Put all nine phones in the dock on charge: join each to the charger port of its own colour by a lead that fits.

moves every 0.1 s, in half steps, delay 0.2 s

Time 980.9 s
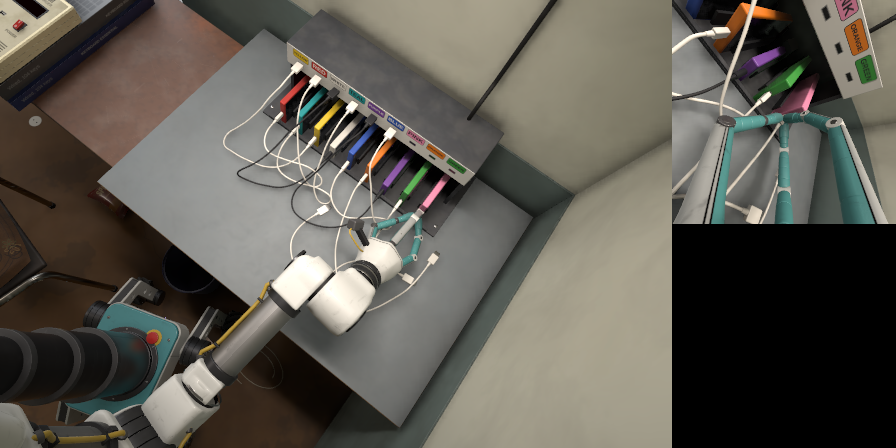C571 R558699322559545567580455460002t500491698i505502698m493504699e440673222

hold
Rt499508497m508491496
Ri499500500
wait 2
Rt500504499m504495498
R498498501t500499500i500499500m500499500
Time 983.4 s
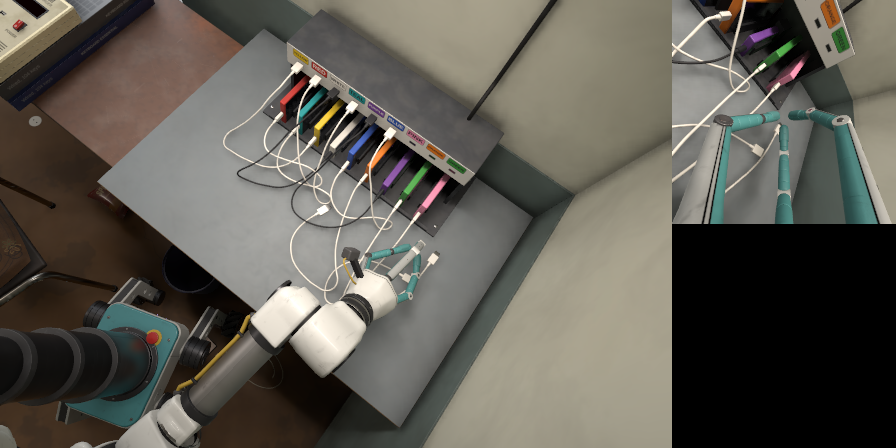C571 R555693302562552559579458455014t500487699i512507698m488506699e433671211

R525524457495508504500t500498501i503502502m497502502
R522522462497508503500
R515514475
hold
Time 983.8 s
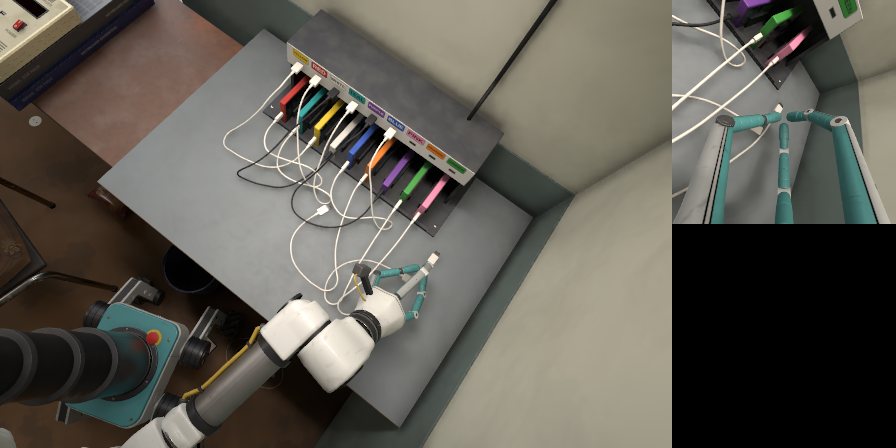C571 R559698292563555554577459452012t500487699i511507699m489506699e434670209

hold
hold
hold
hold
hold
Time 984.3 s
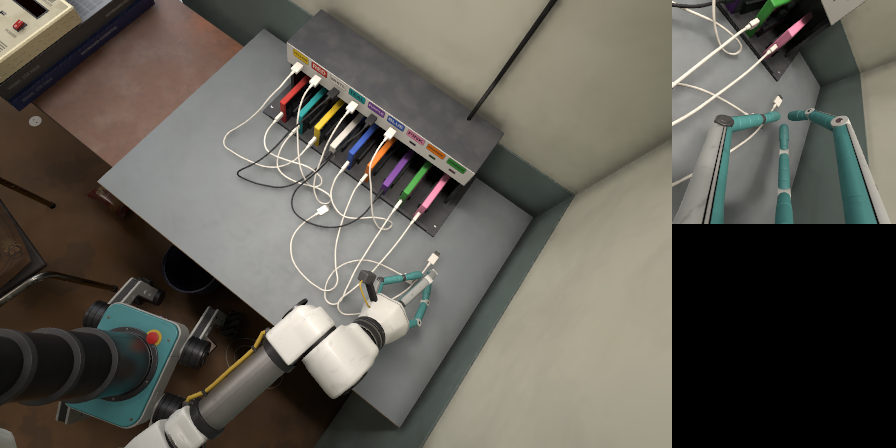C571 R561699291564556553577459451013t500487699i511507699m489507699e434670209

R503502510500496500500
R511506517500490500500
R521512529500484500500
R525520536500478500500
R528528538500476500500
R525534534499476498500
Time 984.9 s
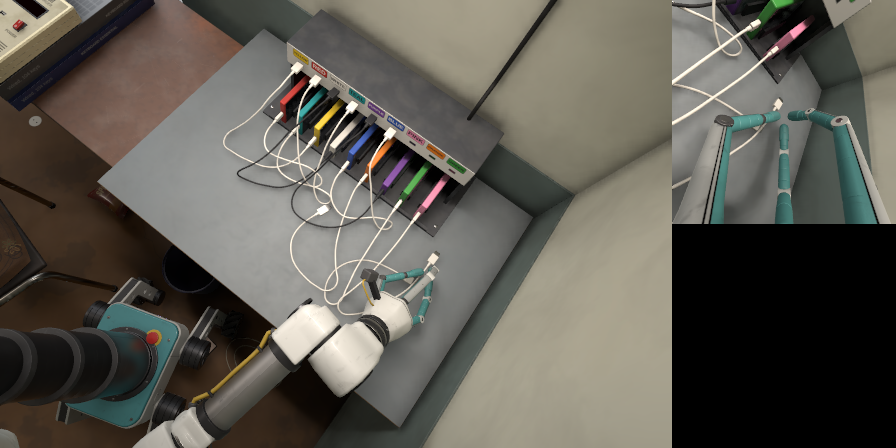C571 R562700293562556555579459454013t500487699i511507699m489507700e438669208

R519532523499478498500
R510530514500484500500
R506520505498490501500
R501514502
